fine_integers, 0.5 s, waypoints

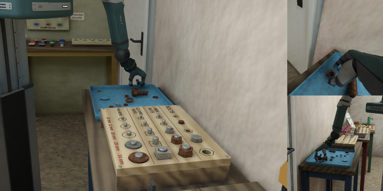R 267 558 31, -22 21 -95, 71 71 -1, 21, tips 15 22 125, 15 73 126, 6 43 74. Base. Camera 817 -826 486, -32 89 -32, 93 36 5
26736,55773,3104,-10928,-26376,-1586,2098,1485,2194,12488,1507,7269,12587,629,4315,7405,0,0,0

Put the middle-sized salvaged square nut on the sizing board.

26731,55764,1827,-10966,-26391,-1613,1877,1481,2512,12486,1506,6894,12584,626,4326,7428,22,0,2
